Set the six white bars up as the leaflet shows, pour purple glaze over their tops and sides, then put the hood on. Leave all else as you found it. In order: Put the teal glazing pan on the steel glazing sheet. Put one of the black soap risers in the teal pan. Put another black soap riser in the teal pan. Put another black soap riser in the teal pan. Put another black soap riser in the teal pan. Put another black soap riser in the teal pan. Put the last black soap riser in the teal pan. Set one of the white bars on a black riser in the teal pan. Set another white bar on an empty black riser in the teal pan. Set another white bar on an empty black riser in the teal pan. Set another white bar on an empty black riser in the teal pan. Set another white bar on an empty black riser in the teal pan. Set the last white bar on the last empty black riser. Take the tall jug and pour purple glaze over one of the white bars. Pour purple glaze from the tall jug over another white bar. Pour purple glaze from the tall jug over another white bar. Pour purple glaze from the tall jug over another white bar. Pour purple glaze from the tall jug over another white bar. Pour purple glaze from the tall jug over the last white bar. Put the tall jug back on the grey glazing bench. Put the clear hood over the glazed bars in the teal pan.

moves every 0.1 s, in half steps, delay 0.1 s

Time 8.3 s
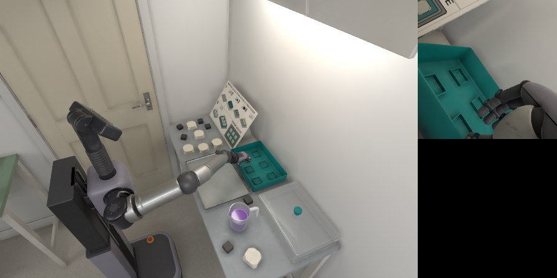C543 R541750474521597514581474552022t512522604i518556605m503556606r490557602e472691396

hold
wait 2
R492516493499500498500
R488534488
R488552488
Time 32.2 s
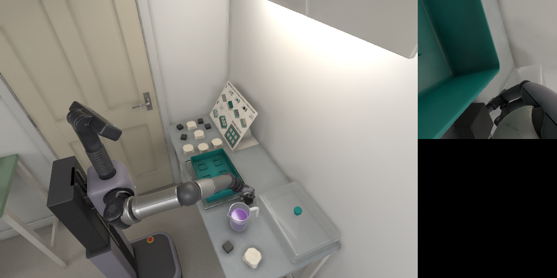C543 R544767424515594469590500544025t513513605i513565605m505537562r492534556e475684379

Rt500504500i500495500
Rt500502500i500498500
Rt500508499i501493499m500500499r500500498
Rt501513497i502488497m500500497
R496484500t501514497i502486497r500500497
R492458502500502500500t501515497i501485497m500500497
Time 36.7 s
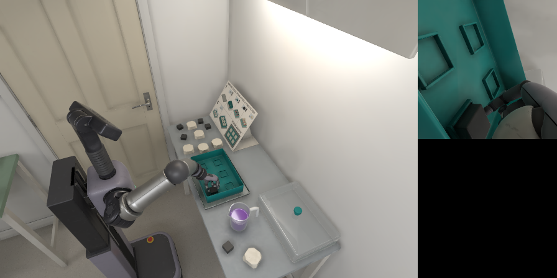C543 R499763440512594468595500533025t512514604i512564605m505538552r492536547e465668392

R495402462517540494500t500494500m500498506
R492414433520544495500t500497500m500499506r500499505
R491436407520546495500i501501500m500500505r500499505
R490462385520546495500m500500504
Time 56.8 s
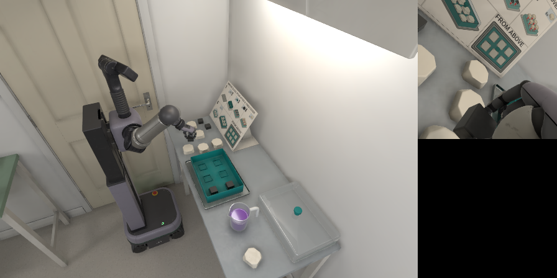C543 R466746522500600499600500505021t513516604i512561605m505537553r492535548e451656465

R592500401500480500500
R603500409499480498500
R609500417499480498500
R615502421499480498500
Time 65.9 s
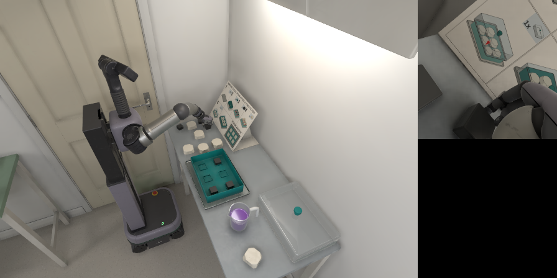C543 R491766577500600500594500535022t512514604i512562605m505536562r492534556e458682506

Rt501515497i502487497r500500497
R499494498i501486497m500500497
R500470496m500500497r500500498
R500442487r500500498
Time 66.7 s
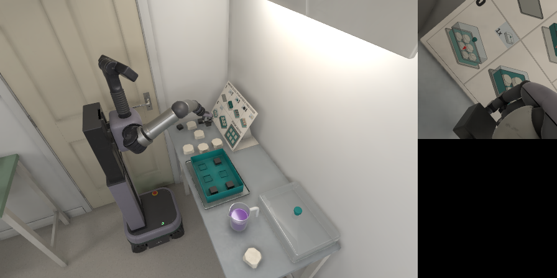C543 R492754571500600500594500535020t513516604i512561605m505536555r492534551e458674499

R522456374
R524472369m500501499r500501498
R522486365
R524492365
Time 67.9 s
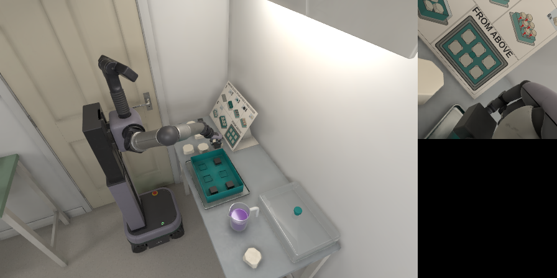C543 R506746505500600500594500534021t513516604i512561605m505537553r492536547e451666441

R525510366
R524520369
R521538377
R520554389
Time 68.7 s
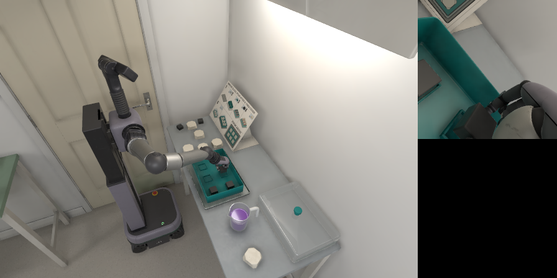C543 R513759470500600500594500534021t513516604i512561605m505537553r492536547e439683417

hold
hold
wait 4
R500496504
hold
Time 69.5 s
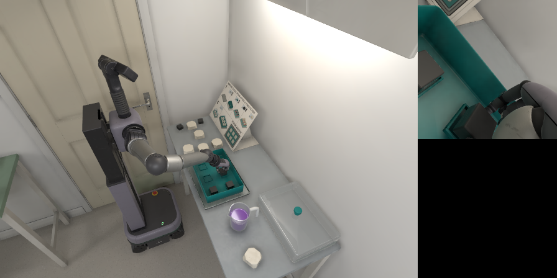C543 R513761469500600500594500534021t513516604i512561605m505537553r492536547e439685417

hold
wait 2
R501502502
R503506501
R503510501
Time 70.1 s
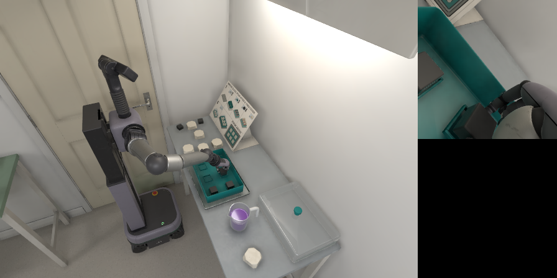C543 R513761469500600500594500534021t513516604i512561605m505537553r492536547e440684417

R501512502
R499512503
R499512503
R498514501
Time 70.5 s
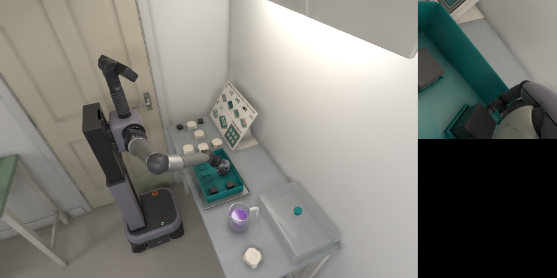C543 R513763469500600500594500534021t513516604i512561605m505537553r492536547e441685418

R498512501
hold
hold
hold
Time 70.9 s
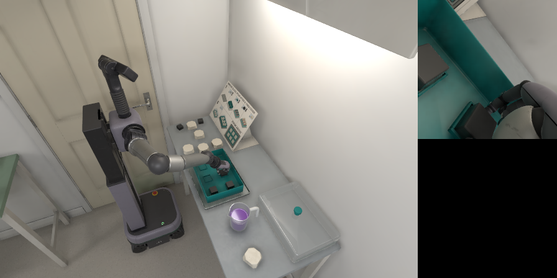C543 R513765469500600500594500534021t513516604i512561605m505537553r492536547e441685418

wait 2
Rt500509499i501491499
Rt500502500i500498500
R499498503t500499500i500501500
R499492503t500498500i500502500
R494472507500498500500t500496500i500503500
R489448519500496500500t500495500i500506500m500500501r500500501
R471430542500494500500t500493500i500508500m500499505r500499504
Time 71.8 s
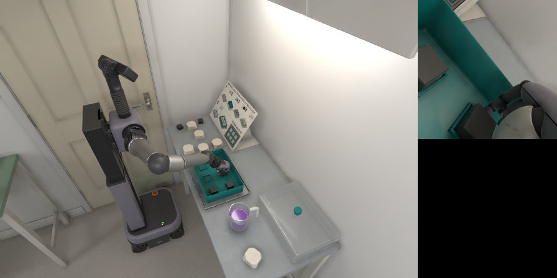C543 R513764470500600500594500534025t512513604i512564605m505537553r492536547e441685418

R455426568498492501500t501495500i501506500m500499506r500498505e489468505
R439438591498490501500t500497500m500499506r500498506
R432454603498490501500m500500505
R426470610500490500500r500500503
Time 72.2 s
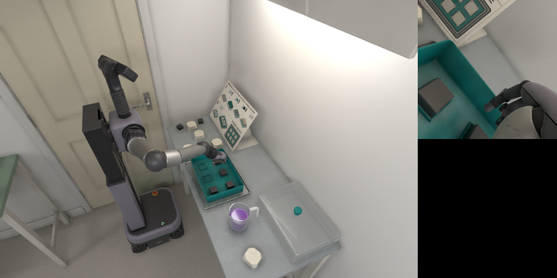C543 R509754477500600500593500537034t513507604i512571605m505536558r492534551e439680419

R422484615500490500500r500500502
R421492617500490500500
R421496617500490500500e543466568
R422500619502490499500
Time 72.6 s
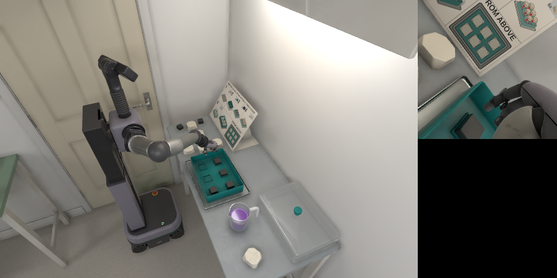C543 R495749497500600499591500543035t512507604i513571605m505536562r492534555e443672426

R421500617502490499500
R421500617503490501500
R419500618501490502500
R419500618501490502500e537476615
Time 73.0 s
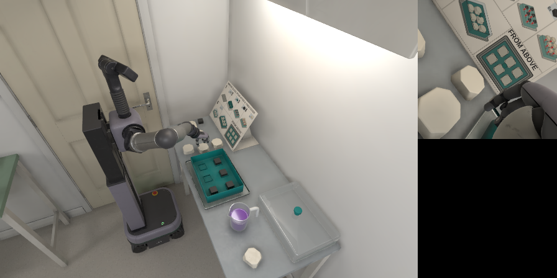C543 R482749516500600500588500547035t512507604i513571605m505536562r492534555e451666440

R421500617500490500500e532482620
R421500617500490500500e524488621
R421500617500488500500
R419500618503488501500
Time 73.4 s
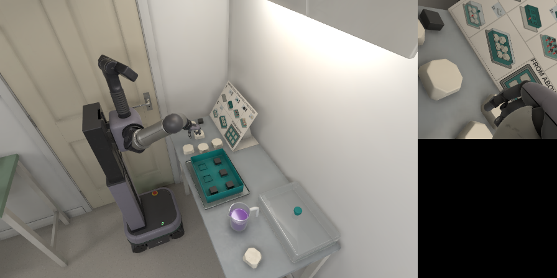C543 R471749533500600499586500551035t512507604i513571605m505536562r492534555e456663460

R419500618503490501500
R421502617501490502500
R421504617500490500500
R422506615500490500500
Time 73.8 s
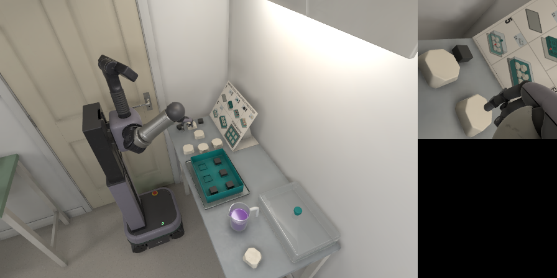C543 R457749554500600499582500557035t512507604i513571605m505536562r492534555e456662481

R424512611500490500500
R434518593503492501500
R448524573503492501500
R468518544
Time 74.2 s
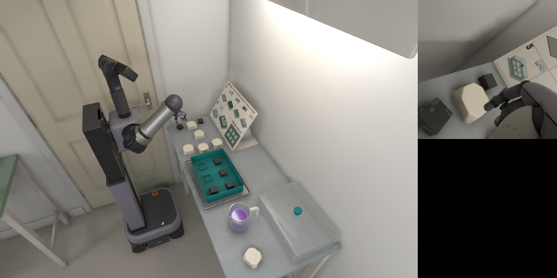C543 R446750570500600499579501561035t512507604i513571605m505536562r492534555e451664500

R483510521
hold
R498500501500500500500
hold
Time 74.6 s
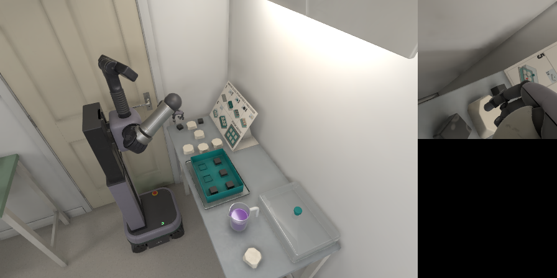C543 R441753578500600500578500563035t512507604i513571605m505536562r492534555e449667506

R500500500
R500510500
R500526500
R500542500
R499554498
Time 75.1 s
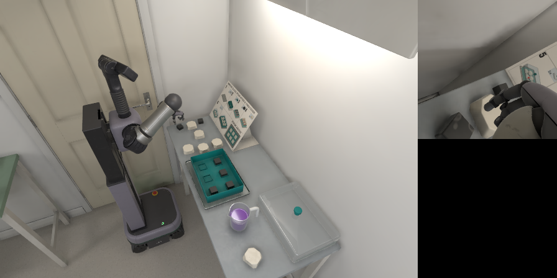C543 R441756578500600500578501563035t512507604i513571605m505536562r492534555e449667507

R499556498499502498500e507536523
R499552498
R499540498
hold
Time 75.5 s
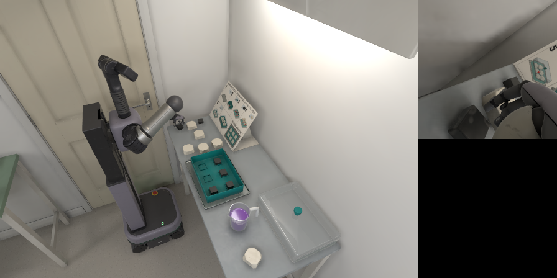C543 R441765578500600499578500562035t512507604i513571605m505536562r492534555e450673510

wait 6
R499500498
hold
hold
hold
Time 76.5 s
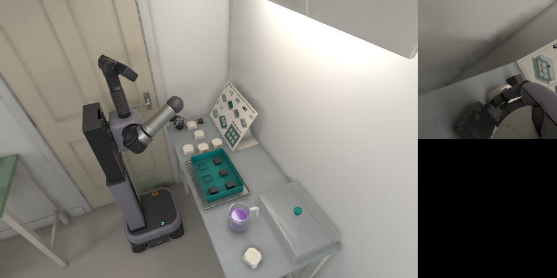C543 R441767577500600499578500562035t512507604i513571605m505536562r492534555e451675512

Rt500505500i500496500
Rt500506500i500495500
Ri500495500
Rt500504500i500495500
Rt500504500i500495500
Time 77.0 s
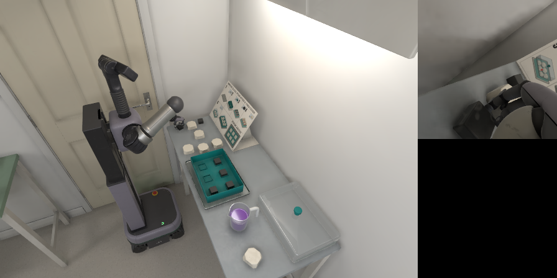C543 R441767577500600499578500562027t512512604i513566605m505536562r492534555e451675511

Rt500504500i500495500
Rt500504500i500495500
Rt500499500i500499500
Rt501505500i501494499
Rt501511499i502489498m500500498r500500498
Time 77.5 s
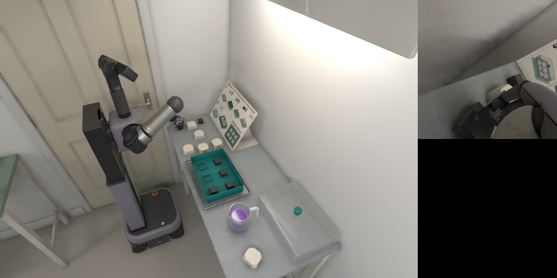C543 R441767577500600499578500562023t512514604i512563606m505536562r492534555e451675511

R500494500t501515498i502486497m500500497
R501470497500502500500t501514497r500500497
R504442494502504499500t501515497i501485497m500500497
R513412481502506499500m500500497r500500498
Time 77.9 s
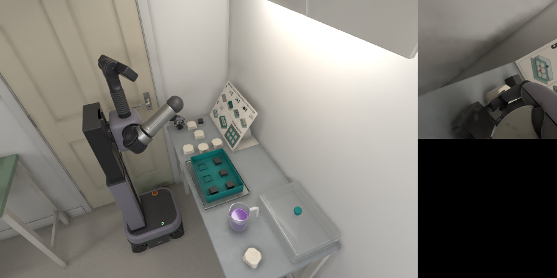C543 R441766577500600499578500562020t513516605i513561605m505536559r492534553e451674511

R524394462500508500500r500500498
R542398438500510500500m500500497r500500498
R556416418500510500500
R569442403500510500500m500500498r500500498
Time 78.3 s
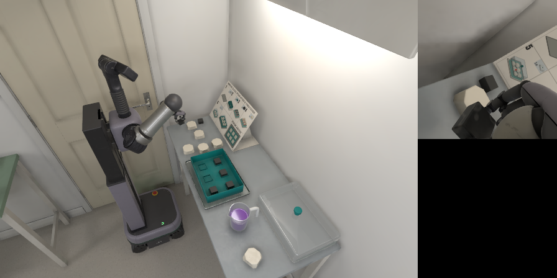C543 R445750572501600500581500559020t513516605i513561606m505536556r492534551e451664500

R576464393498510501500
R577482388498510501500m500501498r500501498e520494373
R576492384498510501500e516504371
R571498380500512500500
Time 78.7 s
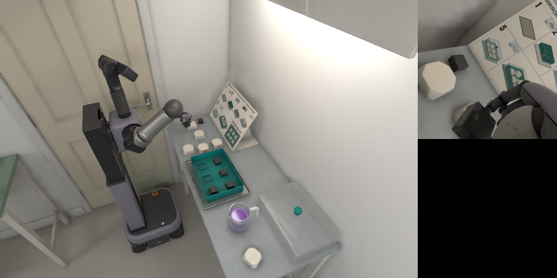C543 R459743553500600500585500553021t513516605i513561606m505537554r492534548e454659480

R566500378500512500500
R560500374500510500500r500501499
R553500373498510501500
R546500369497510499500
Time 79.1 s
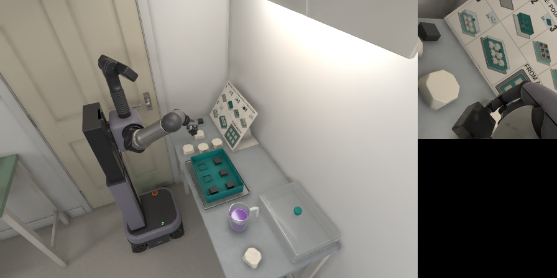C543 R470743533500600500588500548021t513516605i513561606m505537553r492535547e454661458

R539500368497510499500e454550356
R534502366498510501500
R530504366500510500500
R527514370500510500500e426638358
